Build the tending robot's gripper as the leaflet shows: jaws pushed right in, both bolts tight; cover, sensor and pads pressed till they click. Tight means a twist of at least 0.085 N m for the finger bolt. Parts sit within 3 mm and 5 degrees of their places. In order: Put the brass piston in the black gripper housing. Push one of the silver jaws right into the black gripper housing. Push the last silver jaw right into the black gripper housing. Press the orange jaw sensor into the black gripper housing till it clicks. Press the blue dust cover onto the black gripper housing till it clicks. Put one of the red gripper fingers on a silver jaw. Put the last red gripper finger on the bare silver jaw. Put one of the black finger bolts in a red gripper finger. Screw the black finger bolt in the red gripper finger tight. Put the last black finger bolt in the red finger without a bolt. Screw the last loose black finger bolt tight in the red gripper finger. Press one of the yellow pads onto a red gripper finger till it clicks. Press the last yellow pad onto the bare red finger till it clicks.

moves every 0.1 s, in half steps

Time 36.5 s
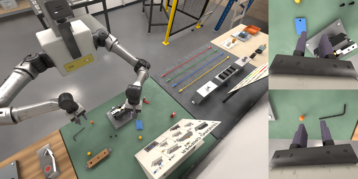C554 R419695328522595478431499427034e333634306 L500687331496593463401500510032e514671423

R554552539503486499500 L618514521497452501500
R526538523 L618512521498454499500e518504534
L616512520498454499500
L617512518498452499500
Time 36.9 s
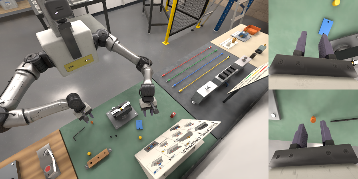C554 R424702332523595480435500424034e343639305 L525689336508593463403500477032e518672430

R499498497 L617512518498452499500
L619512522498452499500
L617512523498454499500
L617514523499454497500
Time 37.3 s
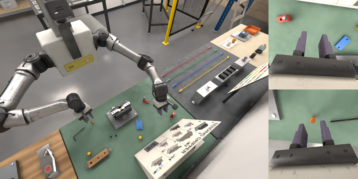C554 R424702332523595480435500424034e343639305 L549692341520592467416499446032e520670433

L613520521499454497500
L593534517497460496500
L568544513499468497500
L535534507498482499500
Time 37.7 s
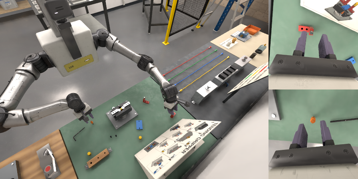C554 R424702332523595480435500424034e343639305 L566699345529592473433500426032e520668432

L511514501
hold
L499500497501500498500
hold
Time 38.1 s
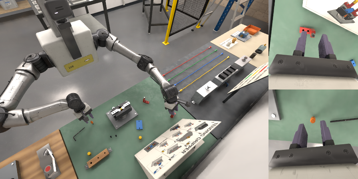C554 R424702332523595480435500424034e343639305 L567700345530591473434500425032e520669432

hold
hold
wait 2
R503500499
hold
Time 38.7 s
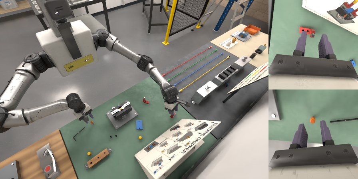C554 R425702332523595480435500424034e343639305 L567700345530591473434500425032e520668431

R502500501
hold
hold
R500524500
R500546500e504524500
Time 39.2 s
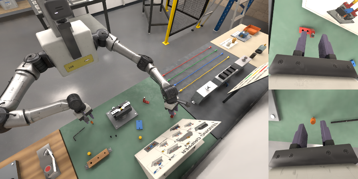C554 R425703332523595480435500424034e343640305 L567700345530591473434500425032e520668431

R501554503e507524499
R501546503
R500528500
hold
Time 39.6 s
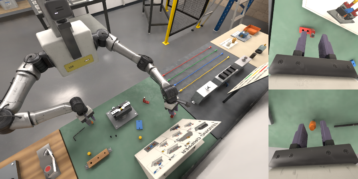C554 R425712332523595480435500424034e345645305 L567700345530591473434500425032e520669431

L500500500
R500500500500500500466
hold
hold
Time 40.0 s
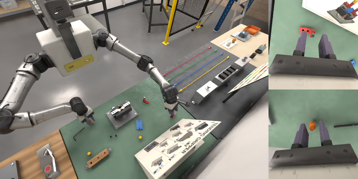C554 R425712332523595480435500424024e344645305 L567700345530591473434500425032e520669431

hold
hold
hold
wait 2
R509464505500502500500
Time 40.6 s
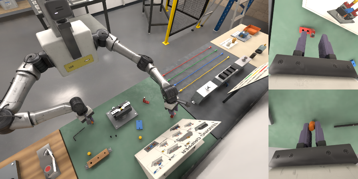C554 R425712332523595480435500424013e345645305 L567700345530591473434500425032e520669431

R520430513500506500500
R542416524500508500500
R560426536500512500500e575454503
R576434544500512500500
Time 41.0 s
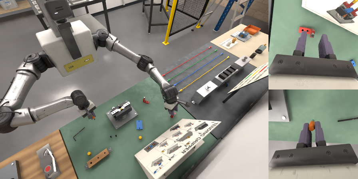C554 R432698337522595479431500428013e353637305 L567700345530591473434500425032e520668431

R582442550500514500500
R584452551500514500500
R586456552500514500500
R588472553501514498500e605482537
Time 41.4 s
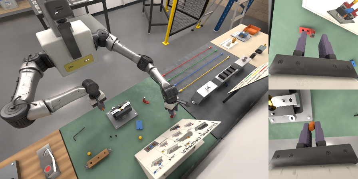C554 R449687347520595477424500435013e375632310 L567700345530591473434500425032e520668431

R584492551499512497500
R560526536498510499500
R529548518500506500500
R506540505
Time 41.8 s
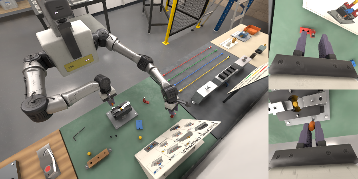C554 R462690355518595475419500441013e390634317 L567700345530591473434500425032e520668431

hold
R500502500
hold
R498502499
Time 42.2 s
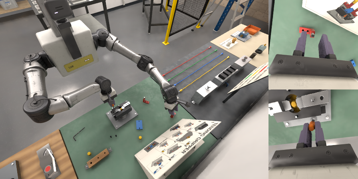C554 R462692355518595475419500441013e390635317 L567700345530591473434500425032e520668431

R498506499
R498514499
R500518500
R500518500
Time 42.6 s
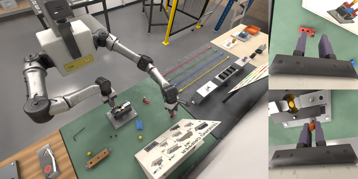C554 R461695355518595475419500441013e390637317 L567700345530591473434500425032e520668431

hold
hold
hold
R500508500
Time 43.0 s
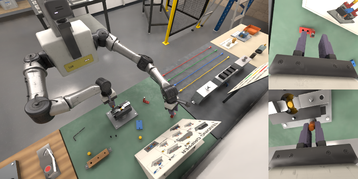C554 R461696355518595475419500441013e390637317 L567700345530591473434500425032e520668431

R500516500
R500522500
R500520500
R500520500
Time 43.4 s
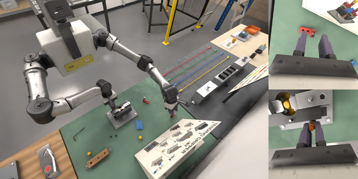C554 R461700355518595475419500441013e390640317 L567700345530591473434500425032e520668431

R500518500
R500512500
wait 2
R500502500
R500498500
hold
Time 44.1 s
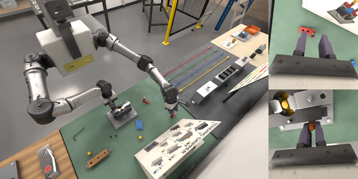C554 R461701355518595475419500441013e390641317 L567700345530591473434500425032e520668431

hold
hold
hold
R500498500500500500514
R500500500500500500508
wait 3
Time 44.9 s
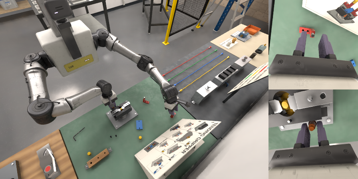C554 R461701355518595475419500441021e390641317 L567700345530591473434500425032e520668431

hold
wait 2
R500468500500498500500
R504436497500494500500e495456497
R520416488498484499500 Le498504499
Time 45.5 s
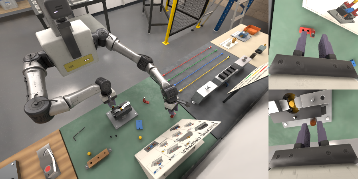C554 R462693355519595476421500438021e390637317 L567700345530591473434500425032e519668431

R542420477496472498540
R564444464496462498540
R582464455497458496540e517480511
R592494449497456496540e528506515
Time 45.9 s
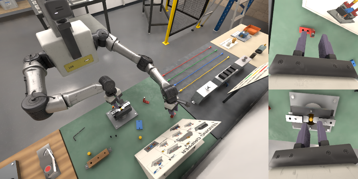C554 R473683349526594479437500422021e391630318 L567700345530591473434500425032e519669431

R593506447497454496540e532520517
R592520449498454495540e537532519
R589528450498454495540
R586540452498456495534
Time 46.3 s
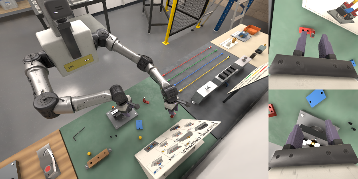C554 R492686339533593488465500406056e399635322 L567700345530591473434500425032e519669431

R580552454498458495500
R571568460498460495500
R560580468498462495500
R541588478498468495500
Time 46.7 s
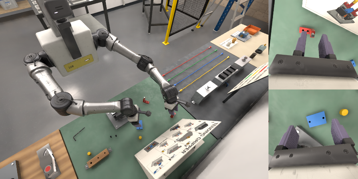C554 R509700330539592499496500400081e408647330 L567700345530591473434500425032e519669431

R524584488500476496500
R509556496499486497500
R503524499
hold
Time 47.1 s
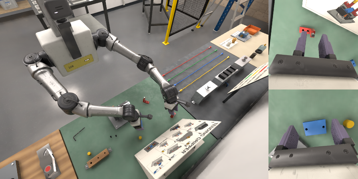C554 R511709329540592502505500400081e411655335 L567700345530591473434500425032e519669431

hold
R500518500
R500534500
R500540500
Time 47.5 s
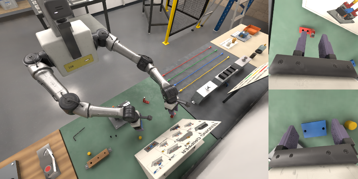C554 R511714329540592502505500400081e412656336 L567700345530591473434500425032e519669431

R500532500
R500520500
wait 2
R500500500500500500460
R500500500500500500460
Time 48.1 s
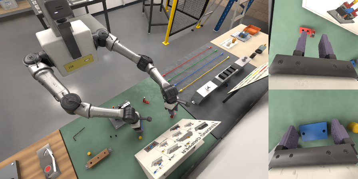C554 R511717329540592502505500400081e412659337 L567700345530591473434500425032e519669431

R500500500500500500460
hold
R500500500500500500460
R500500500500500500460
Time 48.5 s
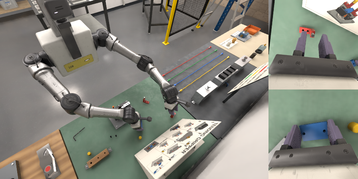C554 R511717329540591502505500400064e412659337 L567700345530591473434500425032e519669431

R500500500500500500490
R500500500500500500490
R500500500500500500490
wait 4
R497460501500494500500
R495420504500486500500
R491392504500480500500
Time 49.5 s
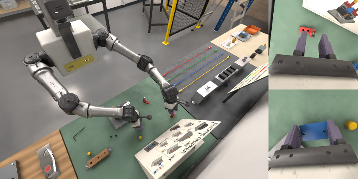C554 R510709330540591504509500400063e411655334 L567700345530591473434500425032e519669431

R483394511500478500500
R469398524500474500500
R453408534502472501500
R435432543502470501500
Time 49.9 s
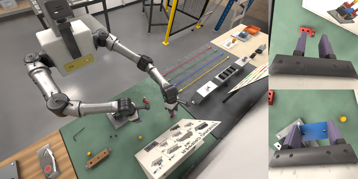C554 R504689334539591510527499404063e404644327 L567700345530591473434500425032e519669431

R420458553502466501500
R411484562502464501500
R408502563502464501500
R421520556502468501500
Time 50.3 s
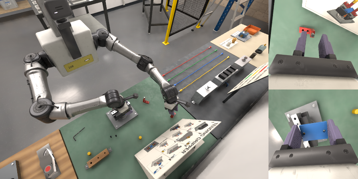C554 R489683343536591518546500411063e391642317 L567700345530591473434500425032e519669431

R439532543502474501500
R466526525501484503500
hold
R500502500500498500500
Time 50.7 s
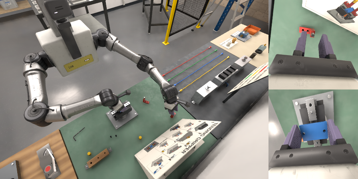C554 R478688351532592524559500419063e386645315 L567700345530591473434500425032e519669431

R501500498
hold
hold
R502508501
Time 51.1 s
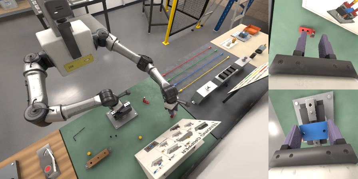C554 R478688350532592524559500420063e386645315 L567700345530591473434500425032e519669431

R503516499
R502522501
R500522500
R500522500
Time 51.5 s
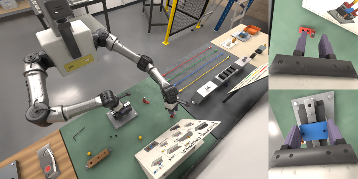C554 R479692351532592524559500420063e386647315 L567700345530591473434500425032e519669431

R501520498
R500514500
hold
hold
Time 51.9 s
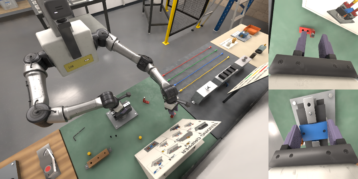C554 R479694351532592524559500420063e386648315 L567700345530591473434500425032e519669431

hold
R500502500
R500498500
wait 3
R500498500500500500514
R500500500500500500509
hold
hold
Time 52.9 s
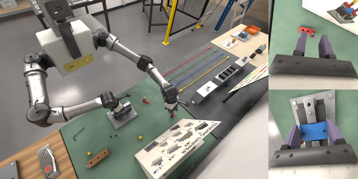C554 R479694351532591524559500420063e386648315 L567700345530591473434500425032e519669431

hold
hold
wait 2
R483472493500514500500 L500520500
R461446484499530502460 L500538500
